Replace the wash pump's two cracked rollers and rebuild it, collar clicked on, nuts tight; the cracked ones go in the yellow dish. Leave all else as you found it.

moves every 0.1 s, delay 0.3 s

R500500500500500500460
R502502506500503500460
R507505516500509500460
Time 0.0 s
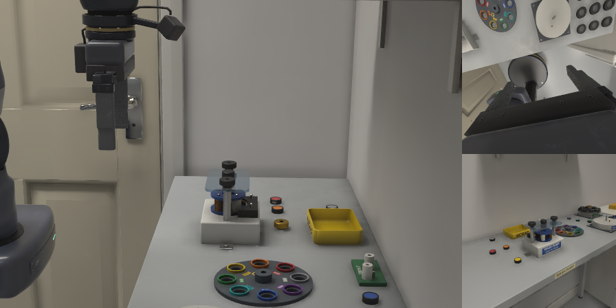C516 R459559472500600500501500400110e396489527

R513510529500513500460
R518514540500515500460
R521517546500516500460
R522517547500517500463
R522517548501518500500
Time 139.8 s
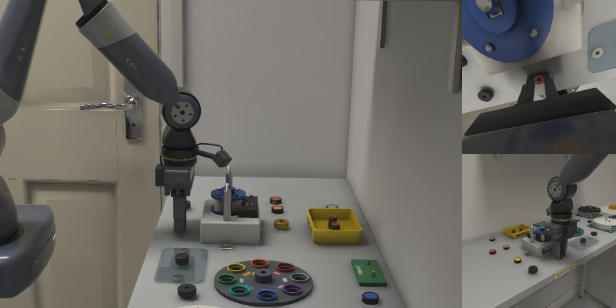C516 R473624558500600500498500400021e425498548

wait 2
R500490500
R502477500
R507464499
R513457498
R521455498
R528458498
R533465498
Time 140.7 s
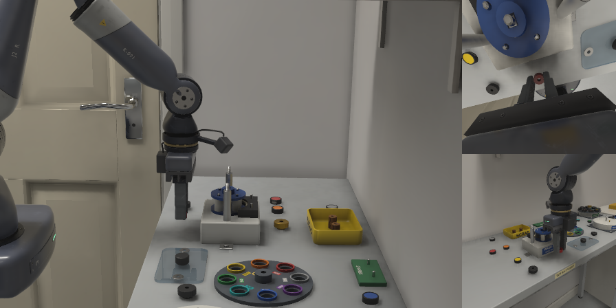C516 R475613558500600500498500400021e417494546

R535472499
R529486499
R521499498
R512510498
R505514499
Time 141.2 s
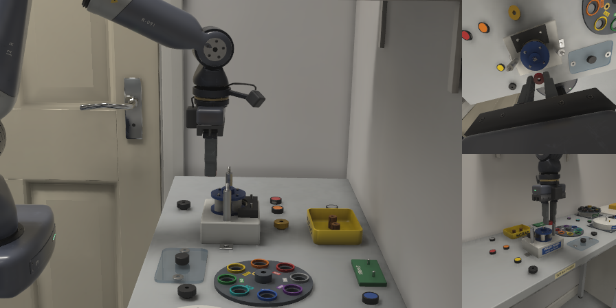C516 R490595558499600500498500400021e418495545

R501510500
hold
hold
hold
hold
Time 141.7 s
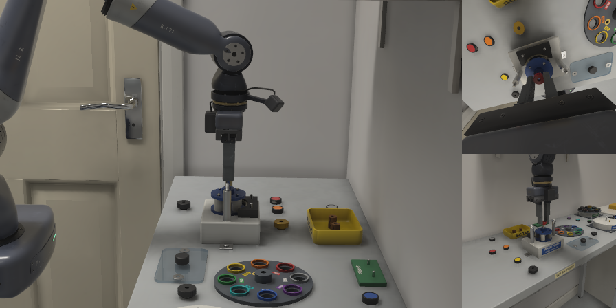C516 R496599557500600500498500400021e425498546

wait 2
R500500499
R500501499
R499502499
R499504499
R499505500
R499505500
R499505499
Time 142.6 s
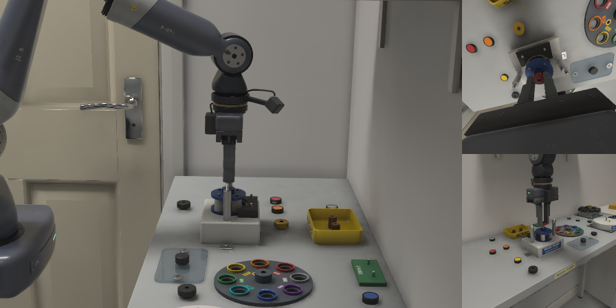C516 R496599557500600500498500400021e425498546

R499505499
R500506500
R500505500
R500507500
R500510500
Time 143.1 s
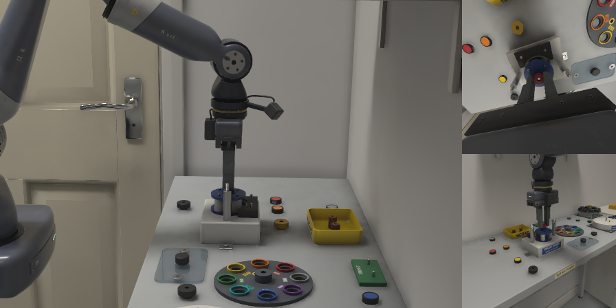C516 R496602557500600500498500400021e426499546

R499511500
hold
hold
hold
hold
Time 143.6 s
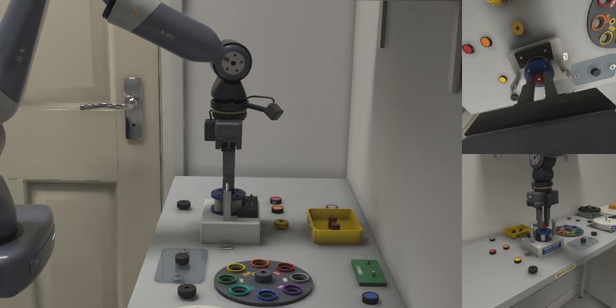C516 R496602557500600500498500400021e426499546

hold
R499511499
R499513499
R499514499
R499513500
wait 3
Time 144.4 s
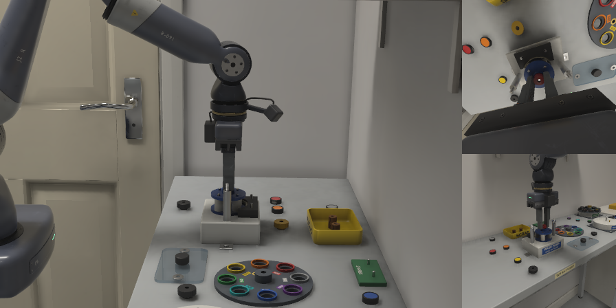C516 R496603557501600500498500400021e427499546

hold
R499512499
R499514499
R499515499
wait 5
R499510500
R499506500
R499501500
R499498500
R500498499
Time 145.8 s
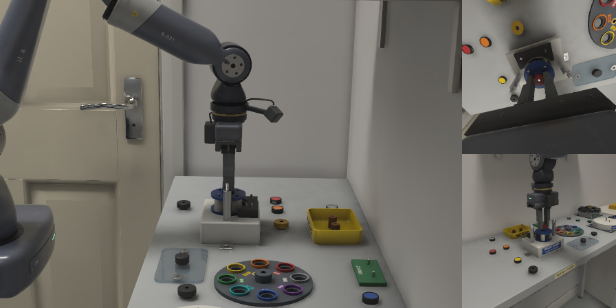C516 R496603557500600500498500400021e427499546

hold
hold
R499499500
hold
hold
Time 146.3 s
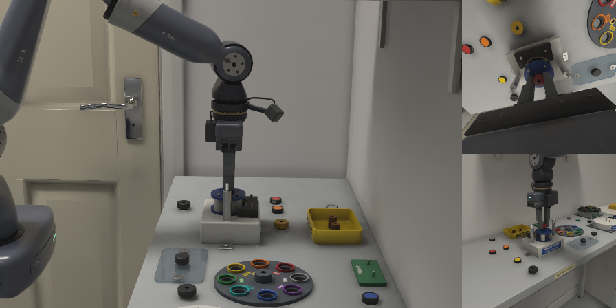C516 R496602557500600500498500400021e426499546

hold
R500497499
R500495499
R499495499
R499497500
hold
R499501500
R499503499
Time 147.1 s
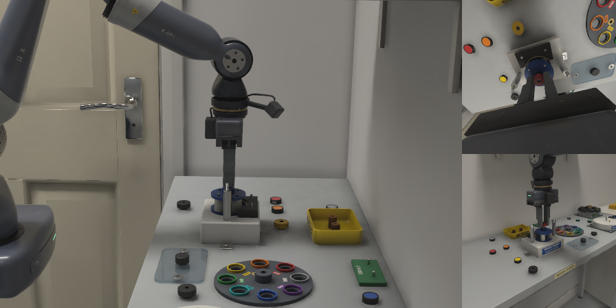C516 R496601557500600500498500400021e426498546

R499504499
R499504499
R499503500
hold
R500500499501500500510
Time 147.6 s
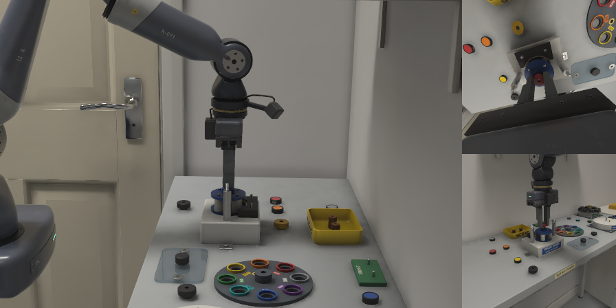C516 R496602557500600500498500400021e426499546

R500500499501500500507
hold
hold
R499499500
R499496500
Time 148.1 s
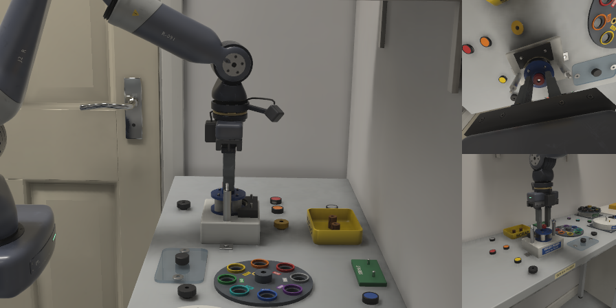C516 R496603557500600500498500400028e427499546

R499492499
R499491499
R499492499
R499495500
hold
hold
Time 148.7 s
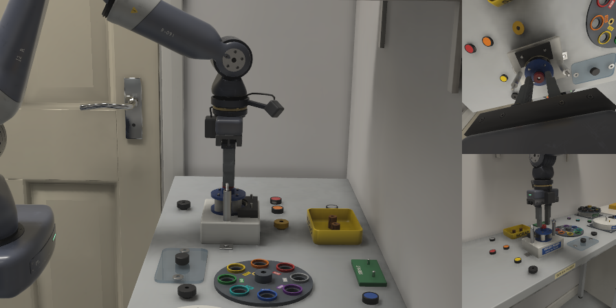C516 R496600557500600500498500400028e425498546

R499500499500500500484
hold
hold
hold
hold
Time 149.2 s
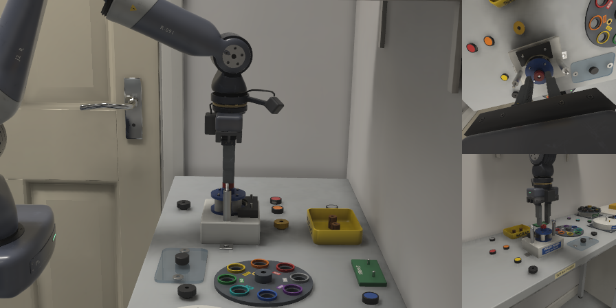C516 R496599557500600500498500400023e425498546

hold
R500500500
R500502500
R499504500
R499504500
R499504500
R499506499
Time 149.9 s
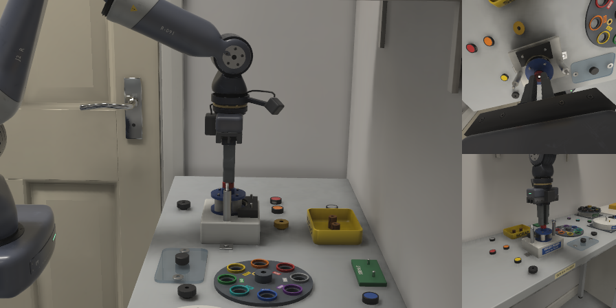C516 R496600557500600500498500400012e425498546

R499508499
R499511499
R499513499
R499515500
R499515500
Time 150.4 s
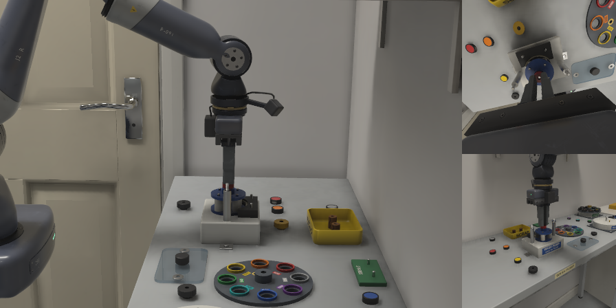C516 R496600557500600500498500400012e425498546

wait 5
R499510500
R499505500
R499500500500500500500
R499497500
R499496500
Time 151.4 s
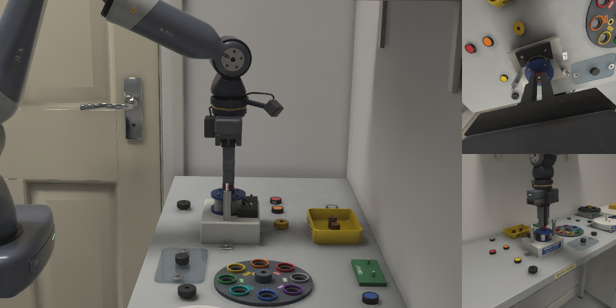C516 R496600557500600500498500400012e425498546

R500497499500500500517
hold
hold
hold
hold
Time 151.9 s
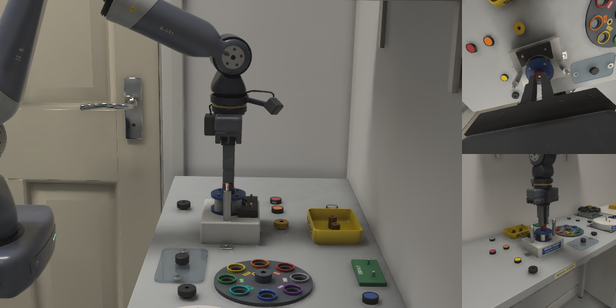C516 R496600557500600500498500400017e425498546

R499503500
R499506500
R499506499
R499504499
hold
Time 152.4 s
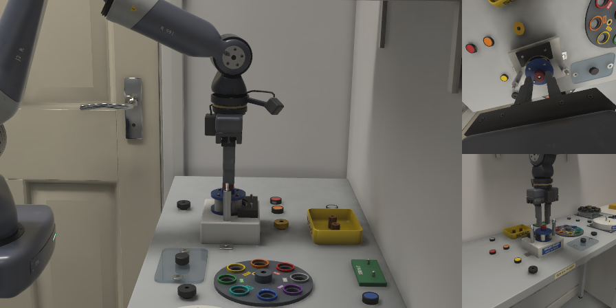C516 R496600557500600500498500400029e425498546

hold
R500500500500500500486
hold
hold
hold
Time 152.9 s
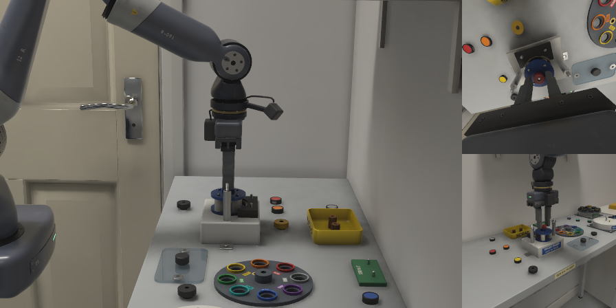C516 R496602557500600500498500400029e426499546

hold
R499500500500500500493
hold
hold
R499499500
R499498500
hold
hold
hold
hold
hold
hold
hold
R499499500
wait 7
R499499500500500500511
hold
hold
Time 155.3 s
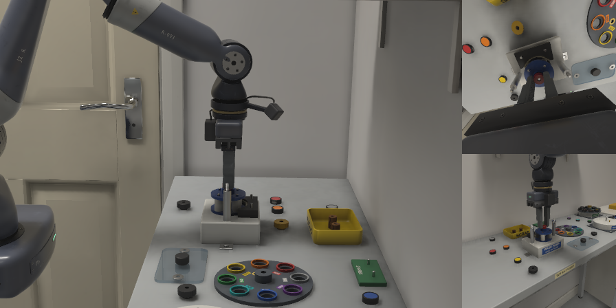C516 R496602557500600500498500400021e426499546

hold
R500497499
R499487499
R498477498
R495475491
R491479482501500500503
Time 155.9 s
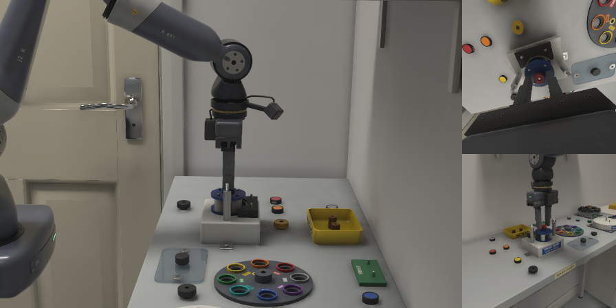C516 R496601557500600500498500400032e425498546

R485490469
R479501458
R477510453
R477515452
R477521454
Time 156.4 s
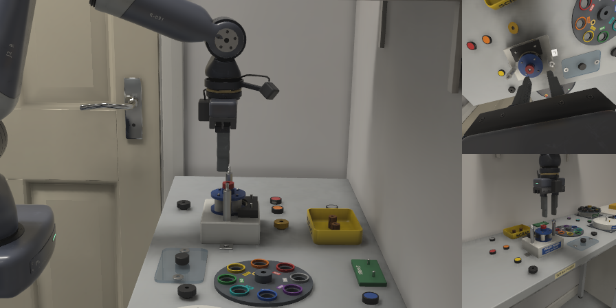C516 R492592550500600500498500400035e418495542

R479527457
R482534464
R486537473
R492532485
R497524494
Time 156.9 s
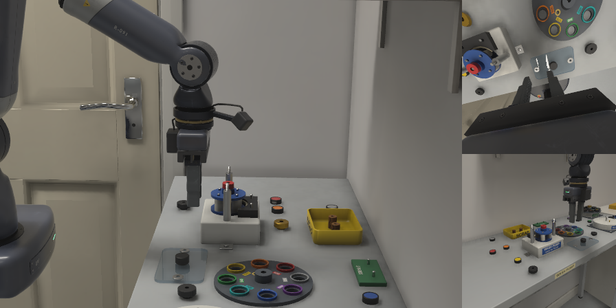C516 R481602525500600501498501400035e414493535

R499512498
hold
hold
hold
hold
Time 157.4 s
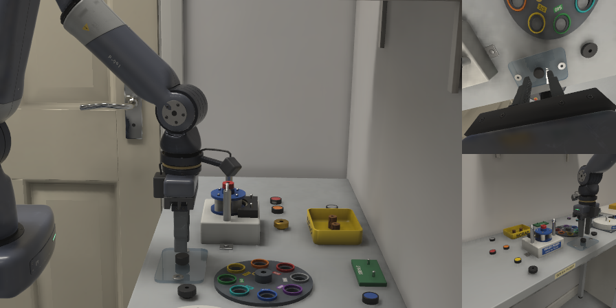C516 R477616517500600500498500400035e421496530

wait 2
R500508501
R500516501
R499517500
R499512500
R499507500
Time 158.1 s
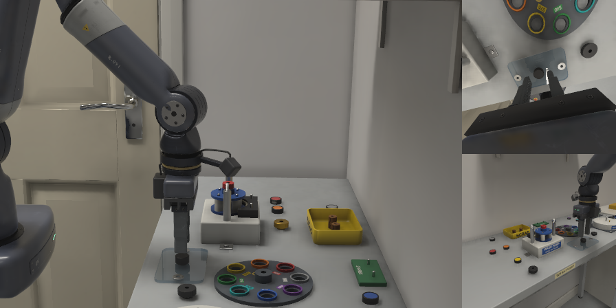C516 R477618517500600500498500400035e424498530

hold
hold
R500499500500500500479
hold
hold
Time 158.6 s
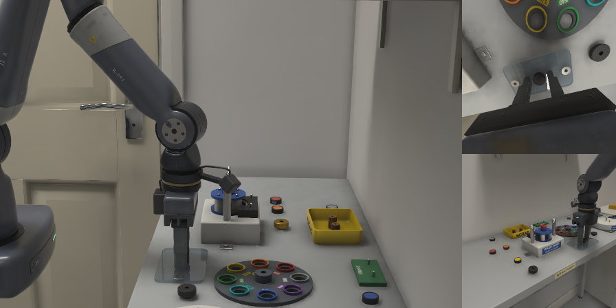C516 R477623517500600500498500400035e426499529

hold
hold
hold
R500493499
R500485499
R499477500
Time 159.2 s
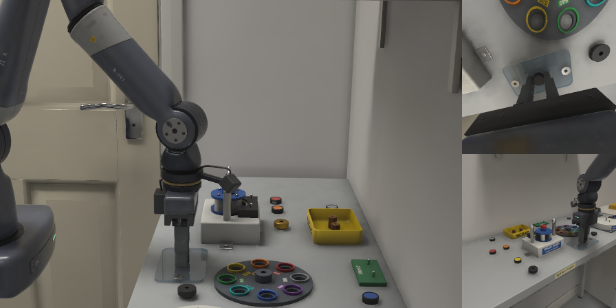C516 R477623518500600500498500400022e426499529

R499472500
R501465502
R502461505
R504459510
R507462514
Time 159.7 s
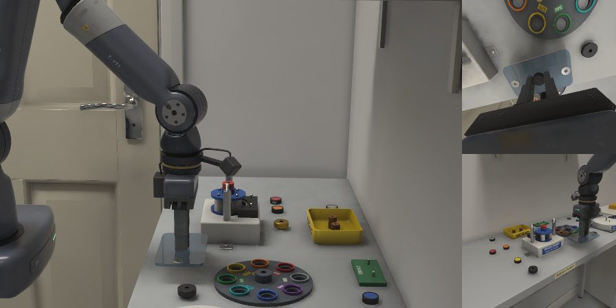C516 R477614517500600500498500400023e420496531

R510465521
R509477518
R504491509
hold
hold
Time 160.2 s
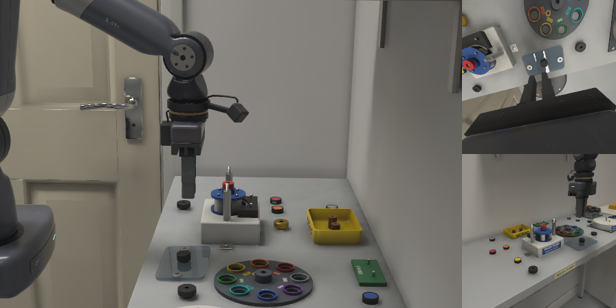C516 R481592525500600500498500400014e409491536

R498508497500501500520
R496518494
R495528491500502500500
R494535490500502500500
R493538489500502500500
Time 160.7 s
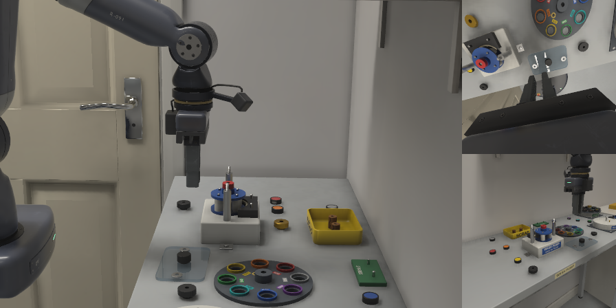C516 R481593526500600500497500400019e410492536

R493536489500503500500
R494528491
R496520494
R498509497500501499500
hold
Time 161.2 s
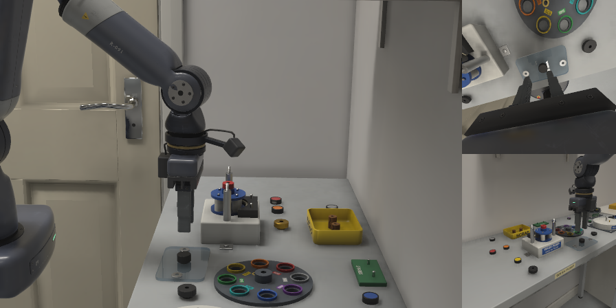C516 R478611521499600500493500400034e419495532

R499499500
hold
hold
hold
hold
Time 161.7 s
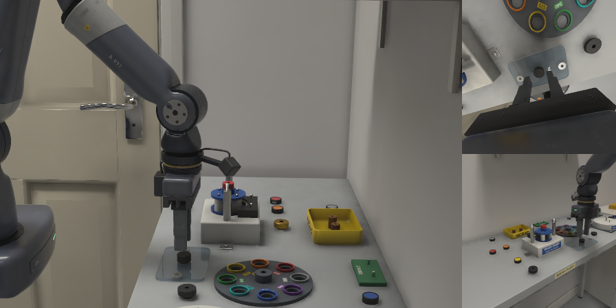C516 R477616519500600500492500400034e421496531

R500495499500506500500
R500491499500512500500
R499489498500516500500
R499490498500518500491
R499491496500519500500
R499491494500519500500
R499493492500519500500
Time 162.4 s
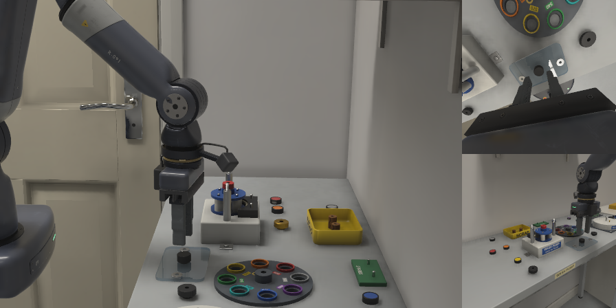C516 R477613519500600500473500404034e419495531

R499495491499519500500
R498497491499518500500
R498499490500519500500
R498500490500519500500
R498501490500519500500
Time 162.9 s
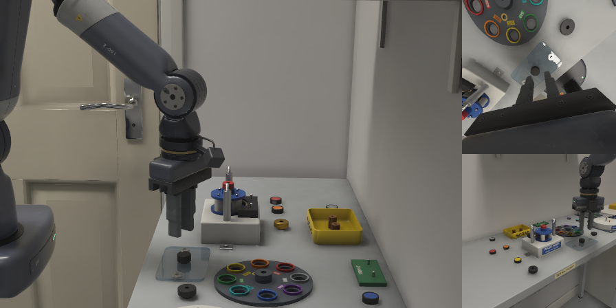C516 R477609516500600500444500417025e417494531

R498502490500519500500
R499504490500519500500
R499505491500519500500
R499506492500519500500
R499507494500519500500
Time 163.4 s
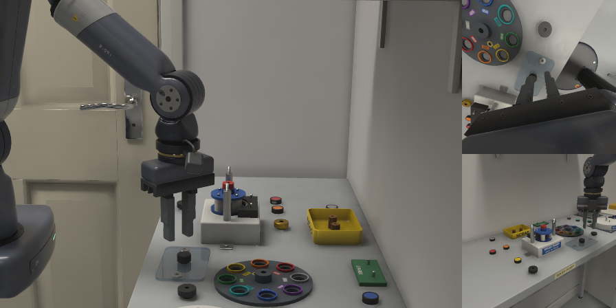C516 R476610510500600500417500445025e417495528

R499509495500519500500
R498509496500518500500
R499509497499518500500
R499509499499518500500
R499509500500517500500
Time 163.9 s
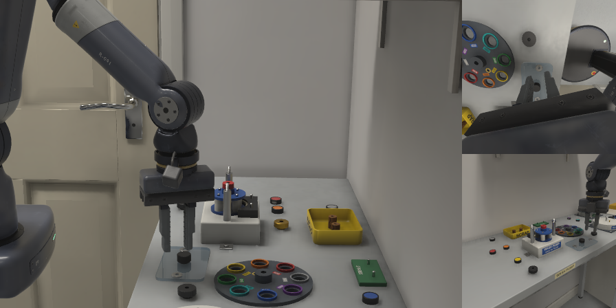C516 R476613506500600501403500474025e420496526

R500505500500511500500
R500502500
hold
hold
hold
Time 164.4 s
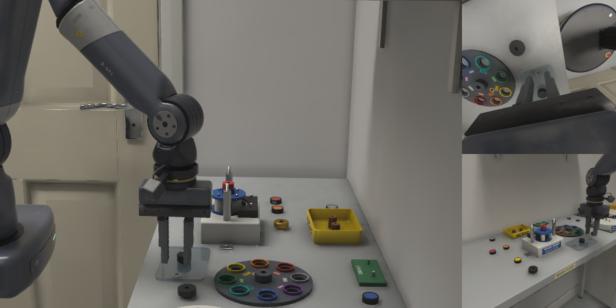C516 R476618506500600500400500504025e422498525

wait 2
R499505499
R499511499
R500512500
R500509500
R499504500
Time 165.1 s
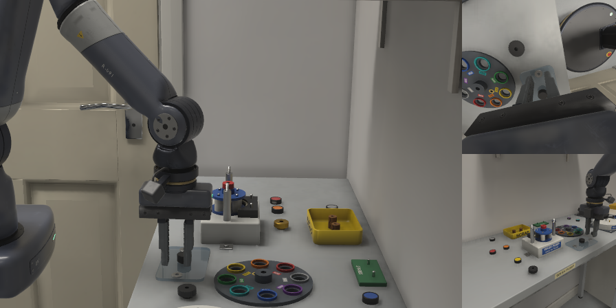C516 R476620506500600500400500504025e423498525

R499501500
hold
R500500500
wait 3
R499501500
R499502500
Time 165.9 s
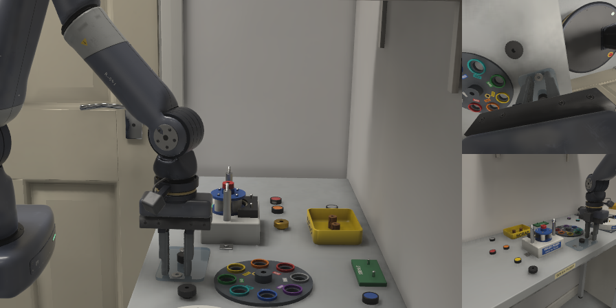C516 R476623506500600500400500504025e426500524

R499502500
R500502500
R500502500
R499500500
hold
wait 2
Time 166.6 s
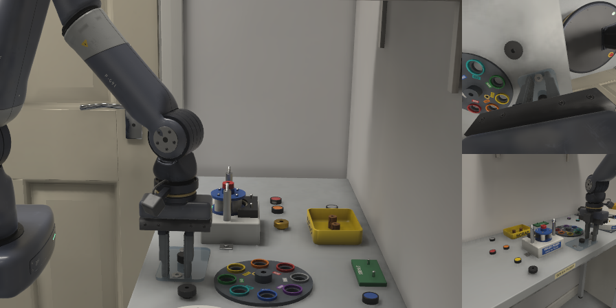C516 R476624506500600500400500504025e426500523

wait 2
R500500500
R500500500500500500497
R500500500500500500496
hold
R499500500500500500497
hold
R500500500500500500497
hold
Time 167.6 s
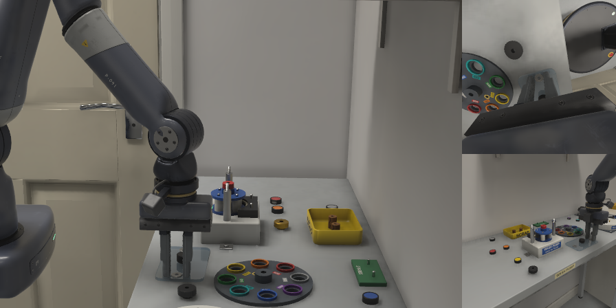C516 R476624506500600500400500504018e426500523

hold
R499500500
hold
R499500500500500500496
R499500500500500500509
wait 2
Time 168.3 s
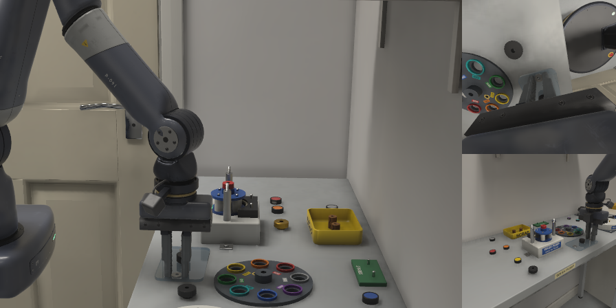C516 R476624506500600500400500504016e426500523

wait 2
R501498499
R502496499
R502498499
R502502500500500499497
hold
R499500500
R499500500500500500497
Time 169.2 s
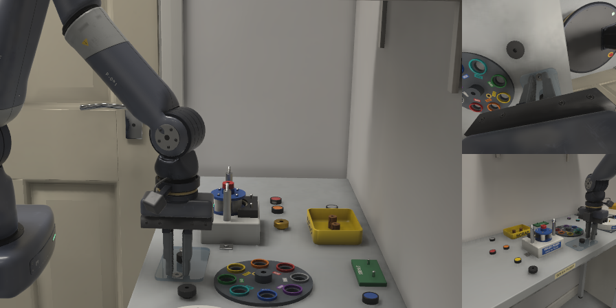C516 R477623505500600500400500504014e426500523

hold
R500500500500500500497
hold
R499500500500500500497
R500500500
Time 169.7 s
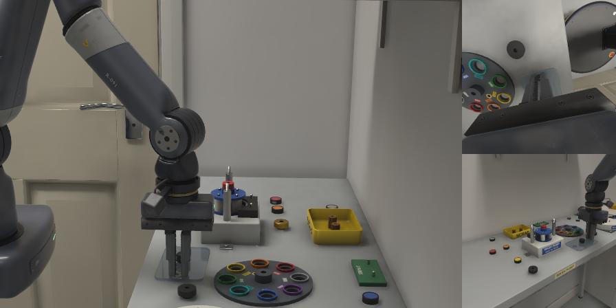C516 R477623505500600500400500504004e426500523

hold
R501500499
R502500499
hold
hold
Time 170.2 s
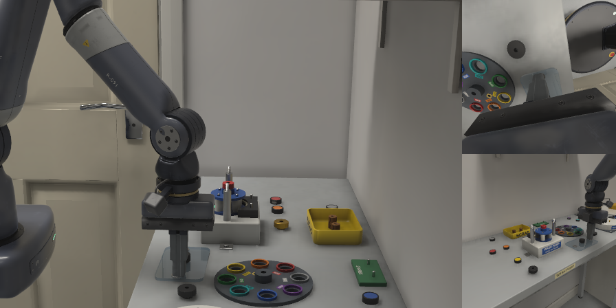C516 R477623506500600500400500504000e426500523

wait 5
R500499500
R499498500
R498498500
R497498501500500500528
hold
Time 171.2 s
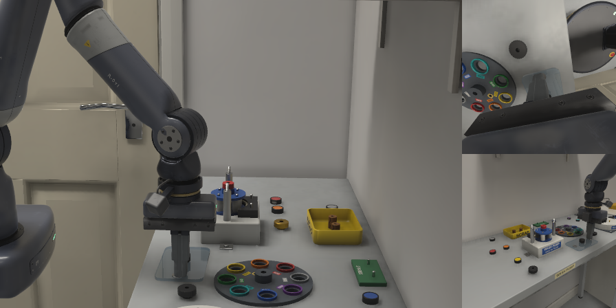C516 R478623505500600500400500504000e427500523

hold
hold
hold
hold
hold
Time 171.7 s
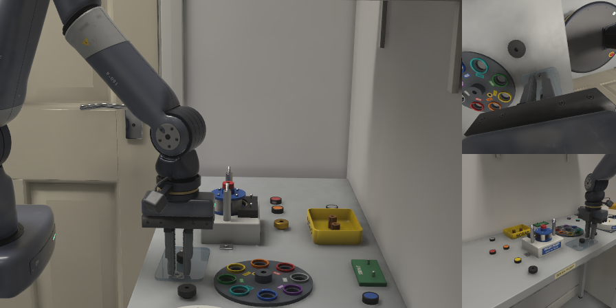C516 R477623506500600500400500504023e426500524

R499502500
R499504500
hold
hold
R500500500500500500489
hold
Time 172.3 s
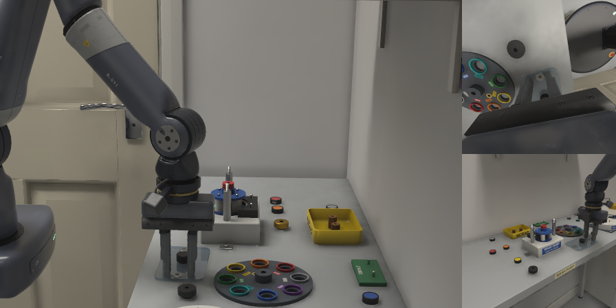C516 R477624506500600500400500504028e427500523

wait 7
R499499500
hold
R498499499
R498500499
R498500499
